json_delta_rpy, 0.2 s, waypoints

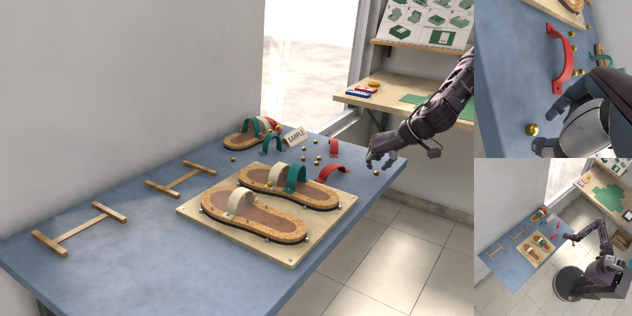R 446 -243 26, 14 -35 -93, 94 35 2, 12, tips 13 22 104, 13 56 106, 5 37 62, -8 34 55, -17 33 50. Base. Camera 339 784 513, 41 -80 -44, -89 -46 2

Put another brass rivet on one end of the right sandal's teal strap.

{"arm": {"position": {"x": 0.4, "y": 0.0, "z": -15.2}, "rotation": {"roll": 0.5, "pitch": 0.1, "yaw": -0.1}, "grip": 0.01, "thumb": {"thumb_x": 0.1, "thumb_y": 6.7, "thumb_z": 0.0}, "index": {"index_x": 1.0, "index_y": -9.5, "index_z": 0.2}, "middle": {"middle_x": -0.1, "middle_y": -0.1, "middle_z": -0.5}, "ring": {"ring_x": -0.1, "ring_y": 0.1, "ring_z": -1.1}, "little": {"little_x": -0.7, "little_y": 0.5, "little_z": -1.2}}, "base": {"forward": -0.2, "left": -0.3, "turn_left": 0.0}}
